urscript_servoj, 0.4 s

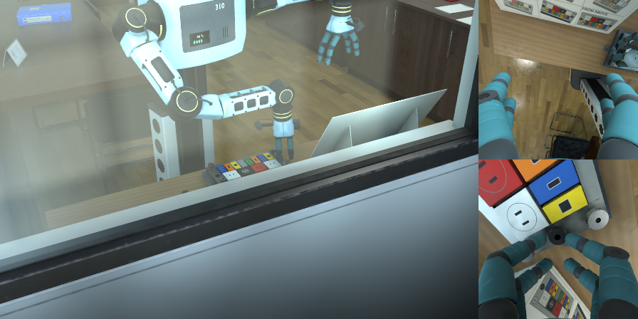R joints 40 -5 -79 78 -143 87 117, 339 128 59, 3 7 -100, -78 63 2, 21, tips 18 -21 129, 19 16 129, -19 15 129, -19 -15 129. L joints 118 97 -103 133 -83 103 -54, 322 361 337, 0 0 -100, 0 -100 0, 112, tips 19 66 131, 19 -66 131, -19 -66 131, -19 66 131. Torso joints 787. Base. Camera 1538 -896 966, -71 49 -51, 59 81 -3
servoj([0.6996, -0.0903, -1.3849, 1.3684, -2.4910, 1.5212, 2.0366]) # right
rq_move(207) # right
set_thumb([0.018, -0.021, 0.129]) # right
set_index([0.019, 0.016, 0.129]) # right
set_middle([-0.019, 0.015, 0.129]) # right
set_ring([-0.019, -0.015, 0.129]) # right
servoj([2.0518, 1.7015, -1.7924, 2.3153, -1.4402, 1.7983, -0.9360]) # left
rq_move(0) # left
set_thumb([0.019, 0.066, 0.131]) # left
set_index([0.019, -0.066, 0.131]) # left
set_middle([-0.019, -0.066, 0.131]) # left
set_ring([-0.019, 0.066, 0.131]) # left
set_torso([0.787])
set_base([0.000, 0.000, 0.0000])

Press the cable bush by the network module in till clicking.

servoj([0.7153, -0.1261, -1.4349, 1.4040, -2.4929, 1.5553, 2.1190]) # right
rq_move(177) # right
set_thumb([0.018, -0.025, 0.131]) # right
set_index([0.019, 0.025, 0.131]) # right
set_middle([-0.019, 0.024, 0.131]) # right
set_ring([-0.019, -0.025, 0.131]) # right
servoj([2.0517, 1.7028, -1.7925, 2.3149, -1.4406, 1.7984, -0.9376]) # left
set_base([0.000, 0.000, 0.0003])
